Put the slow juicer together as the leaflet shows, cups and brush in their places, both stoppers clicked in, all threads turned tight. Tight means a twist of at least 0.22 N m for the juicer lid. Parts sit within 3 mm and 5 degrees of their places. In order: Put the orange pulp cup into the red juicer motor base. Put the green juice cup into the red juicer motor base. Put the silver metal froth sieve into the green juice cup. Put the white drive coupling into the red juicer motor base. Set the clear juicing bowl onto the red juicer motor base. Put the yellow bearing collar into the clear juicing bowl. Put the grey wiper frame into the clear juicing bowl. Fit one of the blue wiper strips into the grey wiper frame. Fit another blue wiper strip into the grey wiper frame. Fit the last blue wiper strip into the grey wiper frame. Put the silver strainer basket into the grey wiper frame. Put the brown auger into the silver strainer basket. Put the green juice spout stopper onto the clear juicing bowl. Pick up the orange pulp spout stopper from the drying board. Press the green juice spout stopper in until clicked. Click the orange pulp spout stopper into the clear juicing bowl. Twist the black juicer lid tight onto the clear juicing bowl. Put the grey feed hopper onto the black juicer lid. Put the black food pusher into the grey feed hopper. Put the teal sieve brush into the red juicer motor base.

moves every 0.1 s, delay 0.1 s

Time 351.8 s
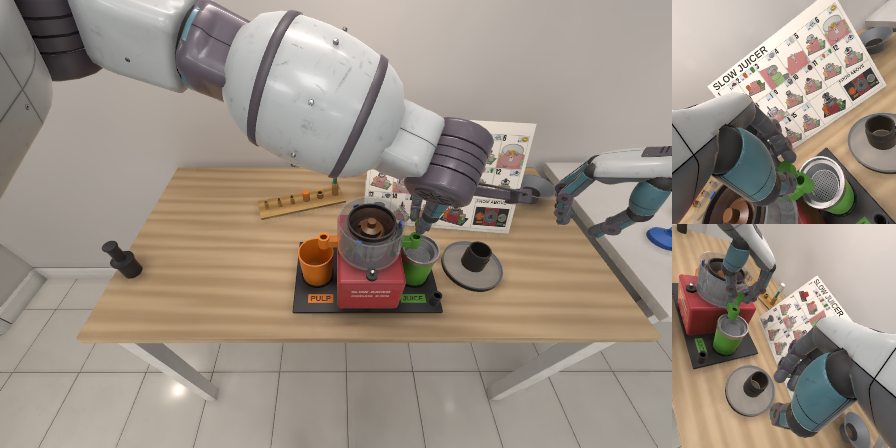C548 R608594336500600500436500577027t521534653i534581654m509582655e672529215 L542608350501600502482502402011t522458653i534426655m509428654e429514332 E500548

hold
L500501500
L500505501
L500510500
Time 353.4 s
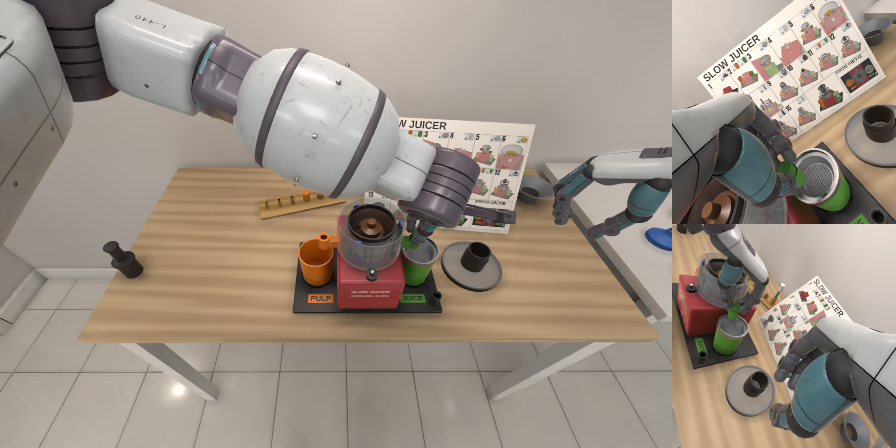C548 R608595337500600500436500577031t521533653i534584654m509584654e672529216 L542617351501600502482502402012t521459653i534426655m509428655e431520334 E500548

Lt500501500i500499500m500499500
Li500499500m500499500
Lt501503500i500497500m500496500
Lt500506500i500492500m500491500
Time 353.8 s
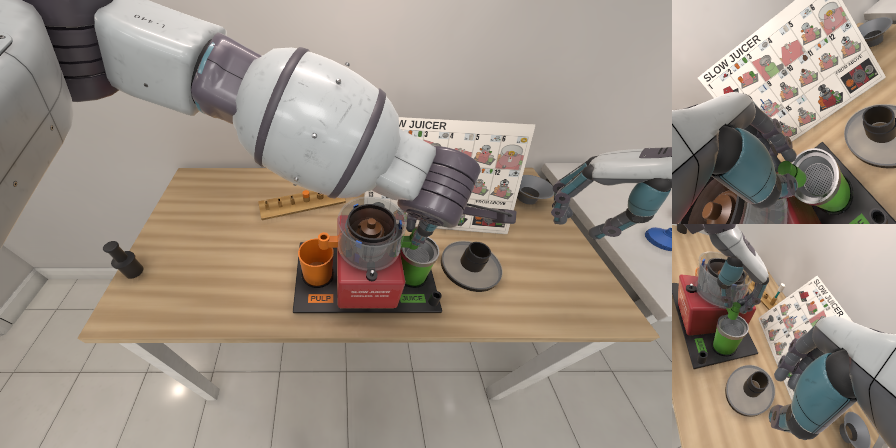C548 R608595337500600500436500577033t521531653i534584654m509584654e672529216 L542617351501600502482502402015t521460653i535424655m508426655e431520334 E500548

Lt500509500i499491499m500489499
Lt500506500i499494499m500493500
hold
hold
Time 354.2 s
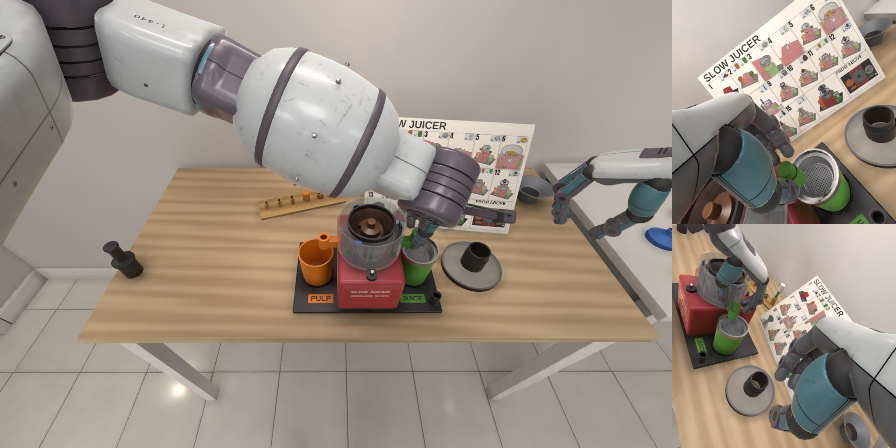C548 R608595337500600500436500577033t521531653i534584654m509584654e672529216 L542617351501600502482502402032t521468653i534416655m509416654e430520334 E500548

hold
L500499500
hold
L500499500
L500497500
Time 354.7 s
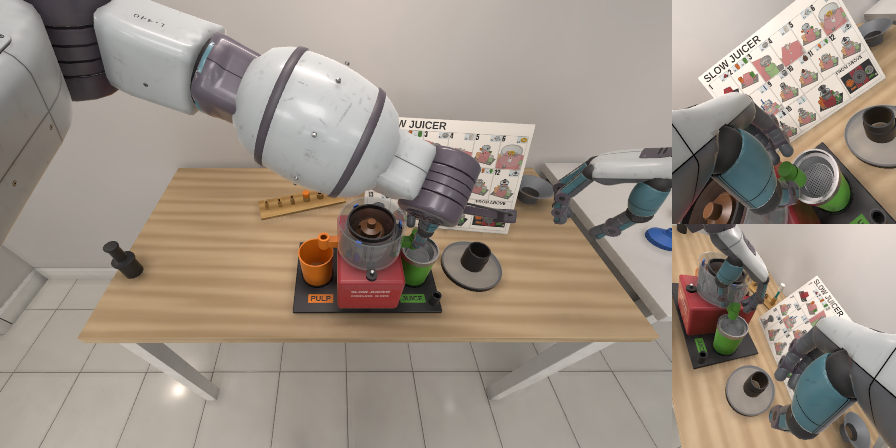C548 R608595337500600500436500577033t521531653i534584654m509584654e672529216 L542617351501600502482502402033t522469653i534415654m509415655e430520334 E500548

L500490500
R498500500 L500482500
R490501502500502500500 L498470501e494480495
R479502504500505500500 L496462504e490475493
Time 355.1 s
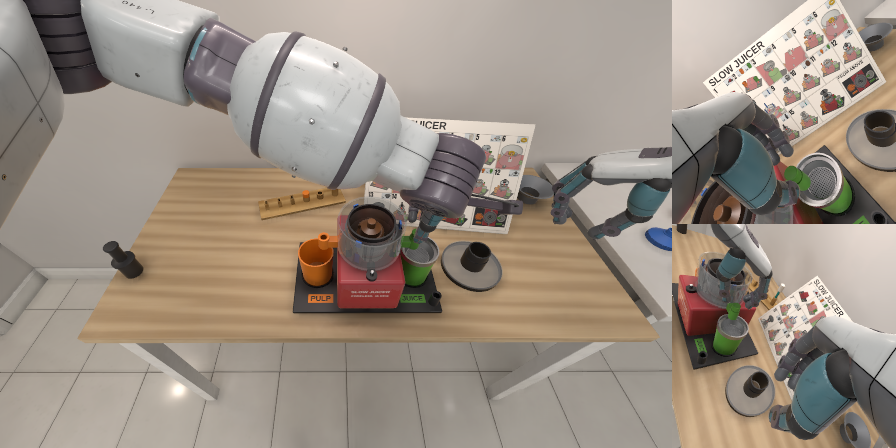C548 R607595337500600500436500577033t521531653i534584654m509584654e672529216 L542611351501600502482502402033t522469653i534415654m509415655e429518333 E500548

R466504507500508500500 L488466512e482479492
R456504510500510500500 L479477521e474488492
R450506512499511500500 L470489531e467496492
R449505513500512499500 L465496537499500500500e465500491
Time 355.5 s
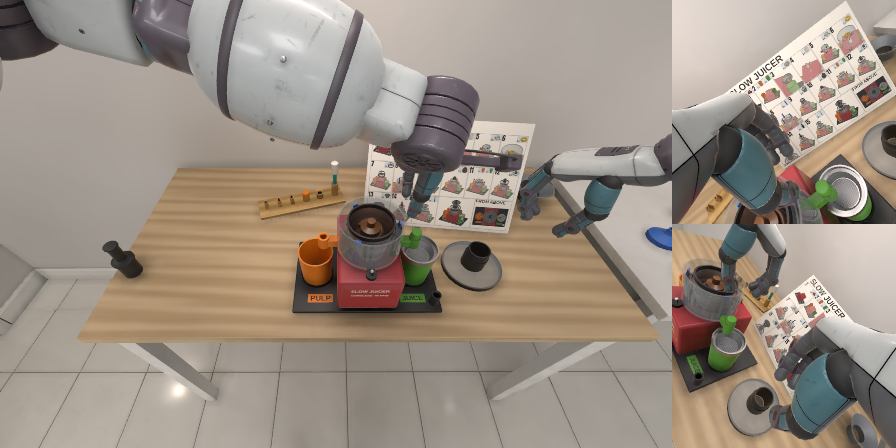C548 R592596340499600499446500584033t521531653i534584654m509584654e672538224 L536598357501600502482502402033t522469653i534415654m509415655e422509330 E500548

R449505512500512499500 L463498539e464501490
R449505511500512499500e484547553 L463498538e467503490
R449504511501512499500e479544555 L464499538e470504490
R448504511501511499500 L464503537e473507491
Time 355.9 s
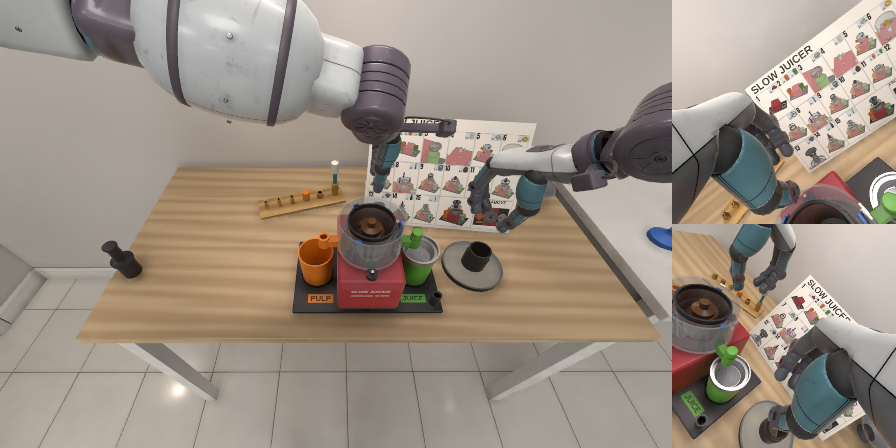C548 R570598345499600499463501593033t521531653i534584654m509584654e667559244 L520597373500600501482501402033t522469653i534415654m509415655e407509326 E500548

R449506511500511499500 L464510536499499500500e475512493
R452506511500511499500 L465516536e481513495
R461510509500509499500 L467525533500500500500e485517497
R472514506500506499500 L470529531e487518498
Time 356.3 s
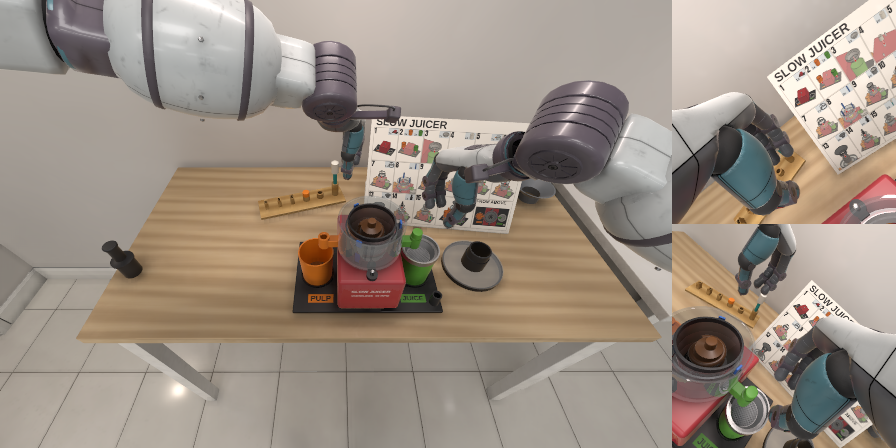C548 R549600350499600500479500598033t521531653i534584654m509584654e655576268 L505602389500600500483500402033t522469653i534415654m509415655e398513323 E500548

R486518502500503500500 L472531529
R495520499 L473533528
R500512499 L473531529
L472533529500500500500e495518500
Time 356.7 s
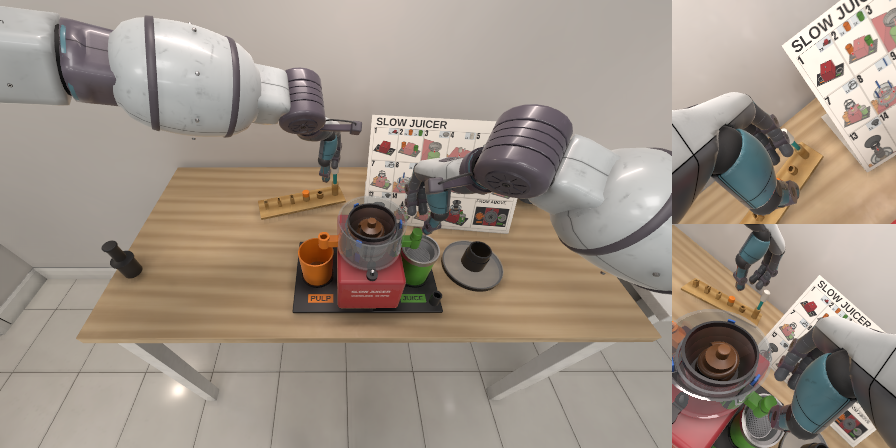C548 R544607351499600499483501599033t521531653i534584654m509584654e648583275 L493616402500600500482500402033t522469653i534415654m509415655e392522322 E500548

L471534529
L472533529
L474533525
L479530522e501518502
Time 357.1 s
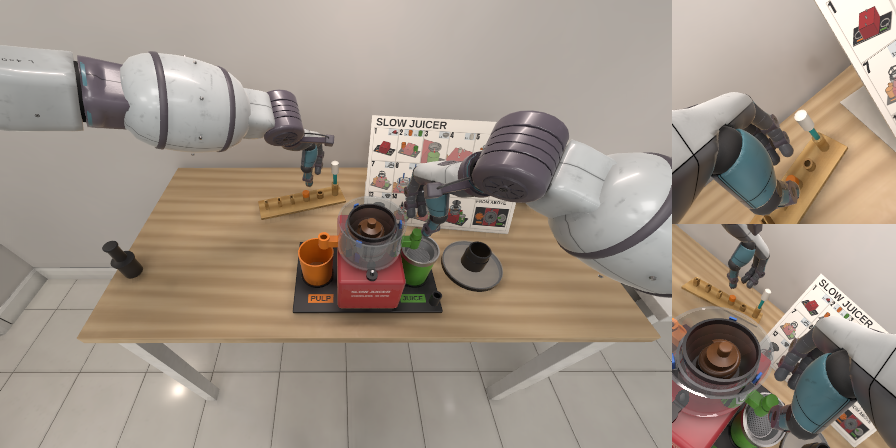C548 R544608351500600500483500598033t521531653i534584654m509584654e648584274 L480630414500600499482499402033t522469653i534415654m509415655e391531323 E500548

L488526513e504514503
L496522505e503512502
L500512501
hold
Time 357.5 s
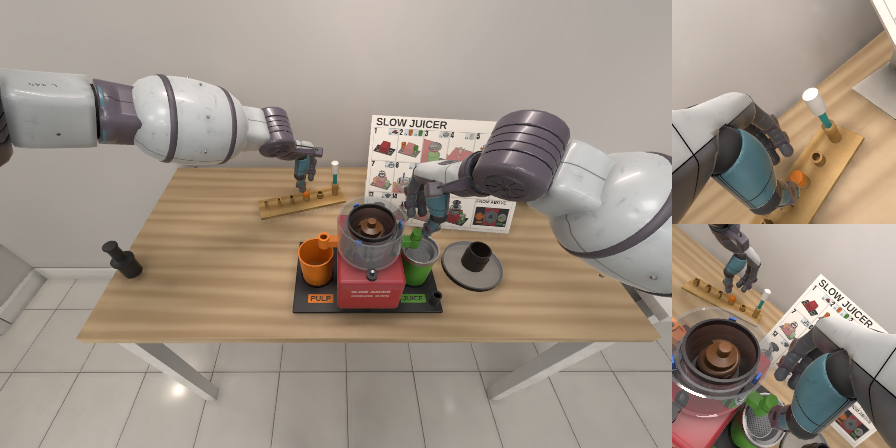C548 R544608351500600500483500598033t521531653i534584654m509584654e648584274 L475641419500600500482500402033t522469653i534415654m509415655e392537324 E500548

hold
R500500500
L500501499
L500506500
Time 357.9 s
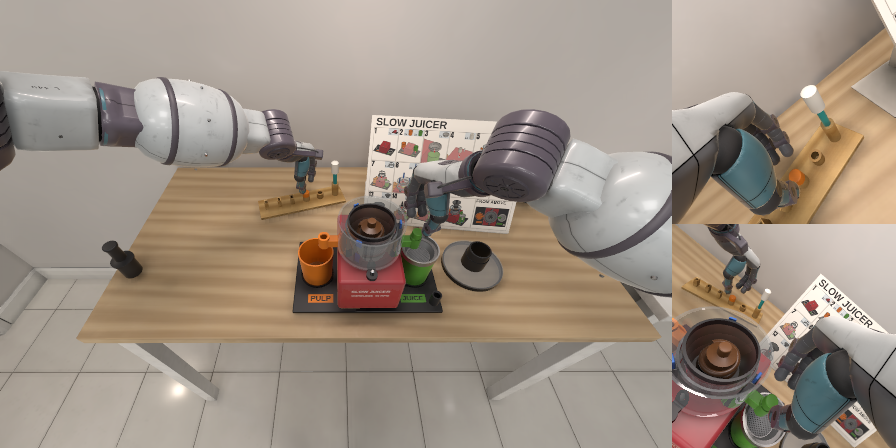C548 R544608351500600500483500598033t521531653i534584654m509584654e648584274 L476641419500600500482500402033t522469653i534415654m509415655e392538324 E500548

L499512501
L499515501
L499515501
L499514500
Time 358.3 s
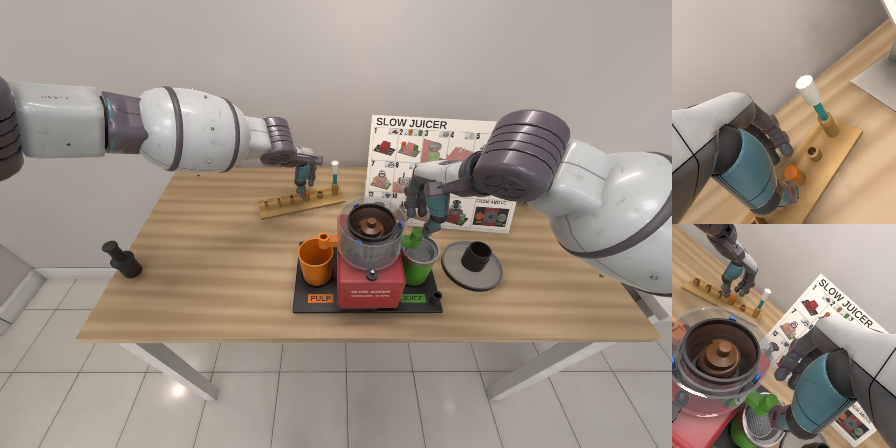C548 R544608351500600499483500598033t521531653i534584654m509584654e648584274 L475646419500600500482500402033t522469653i534415654m509415655e393541324 E500548

L500512500
L500507500e502503501
L500503500e502498501
hold
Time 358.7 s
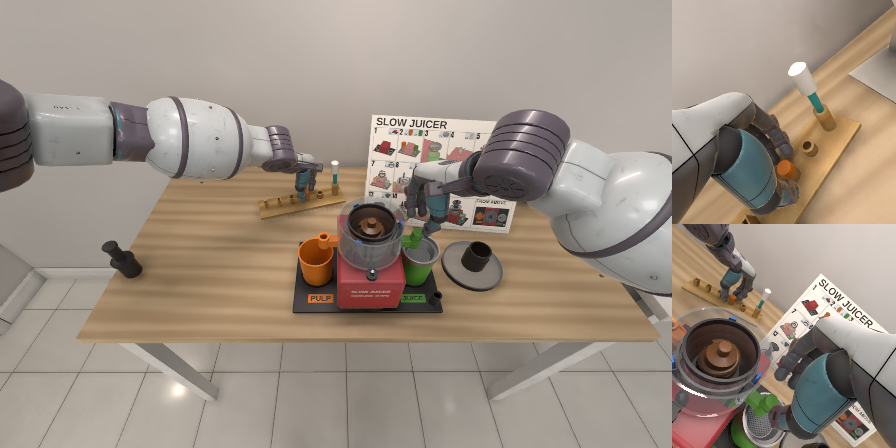C548 R544608351500600499483500598033t521531653i534584654m509584654e648584274 L475650419500600500482500402033t522469653i534415654m509415655e394544324 E500548

hold
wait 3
L499500500
hold
hold
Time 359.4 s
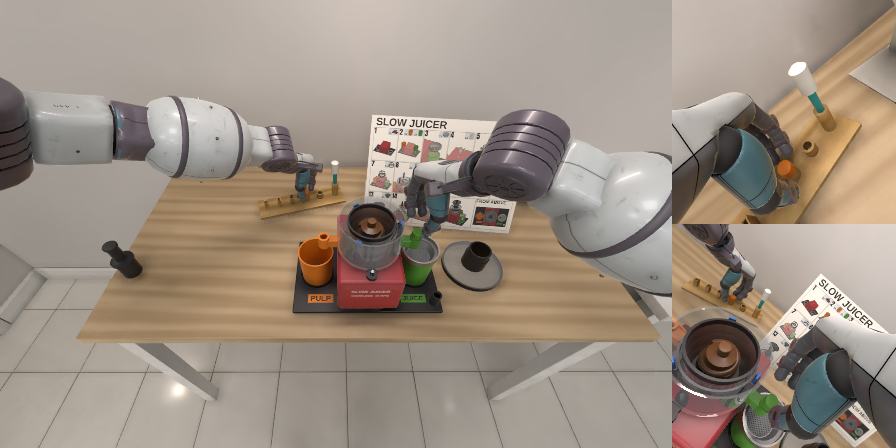C548 R544608351500600499483500598033t521531653i534584654m509584654e648584274 L475650419500600500482500402033t522469653i534415654m509415655e394543325 E500548

hold
Lt500496500i500503500m501504500
Lt500494500i500504500m501505500
Li500504500m500506500
Lt500496500i500504500m500506500
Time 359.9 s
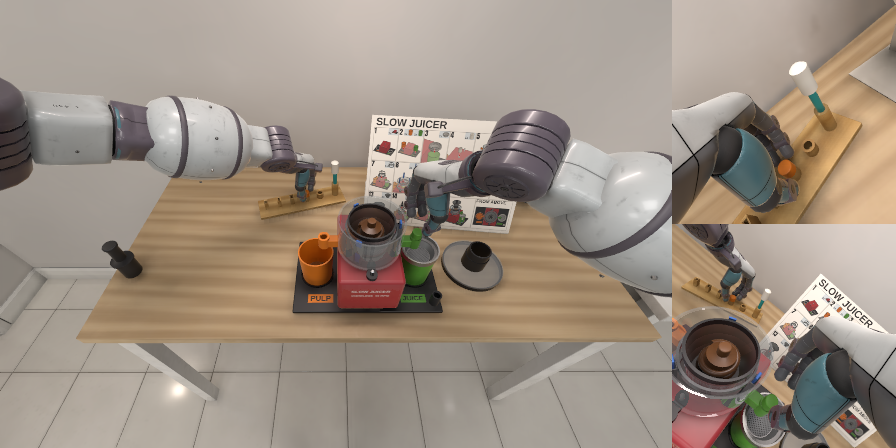C548 R544608351500600499483500598033t521531653i534584654m509584654e648584274 L475650419500600500482500402026t522465653i534418654m509419655e394543325 E500548

Lt500496500i500504500m500506500
Li500504500m500506500
Lt500496500i500504500m500506499
Lt499496500i500505500m500501499
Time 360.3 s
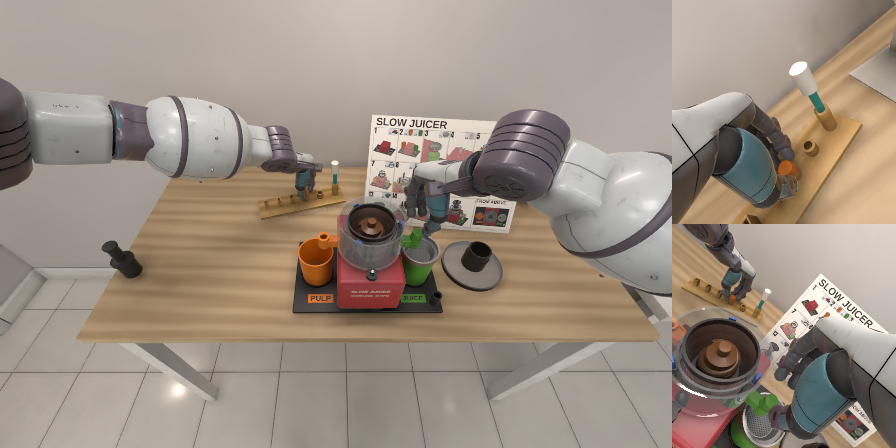C548 R544608351500600500483500598033t521531653i534584654m509584654e648584274 L475650419500600500482500402016t522460653i534423654m509426655e394543325 E500548

Lt499500500i499500500m500502499
Lt500495498i499502499m499504498
Lt501491497i499503498m499506498
Li500504499
